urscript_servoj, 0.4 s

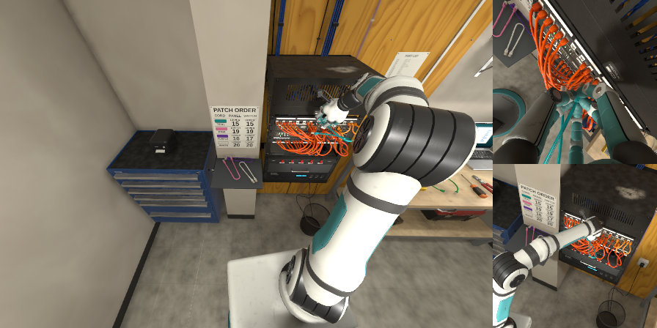R joints 33 14 91 27 51 55, 639 -275 1389, 55 6 -83, -14 -98 -16, 8, tips 0 -8 146, 16 -3 146, 8 12 146, -4 13 143, -10 -3 143. Torso joints 866. Base. Camera 21 174 1813, 68 -10 -73, -15 -99 0
servoj([0.5823, 0.2479, 1.5854, 0.4697, 0.8866, 0.9570])
rq_move(242)
set_thumb([0.000, -0.008, 0.146])
set_index([0.016, -0.003, 0.146])
set_middle([0.008, 0.012, 0.146])
set_ring([-0.004, 0.013, 0.143])
set_little([-0.010, -0.003, 0.143])
set_torso([0.866])
set_base([0.000, 0.000, 0.0000])

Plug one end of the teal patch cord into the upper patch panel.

servoj([0.6309, 0.3000, 1.5834, 0.3588, 0.7410, 1.2088])
rq_move(255)
set_thumb([0.000, 0.014, 0.129])
set_index([0.003, -0.001, 0.138])
set_middle([-0.002, -0.003, 0.135])
set_ring([0.001, -0.002, 0.135])
set_little([0.005, 0.002, 0.133])
set_base([0.000, 0.000, 0.0001])
